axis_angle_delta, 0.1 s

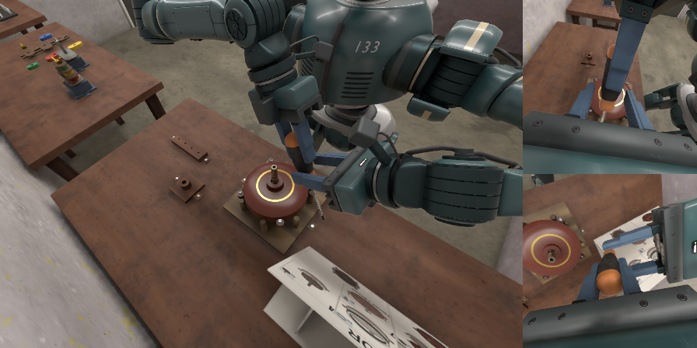R 375 83 302, 9 46 -88, 12 88 47, 29. L 380 106 279, -2 -85 -53, -100 6 -6, 47. Base. Camera 604 220 623, -39 -41 -82, -64 77 -8

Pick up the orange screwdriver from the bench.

right position: 0.0 0.0 0.0; rotation: 0.85 -0.49 0.17 0.1; gripper: 0.0
left position: 0.0 0.0 0.0; gripper: 5.4
base: 0.0 0.0 0.0
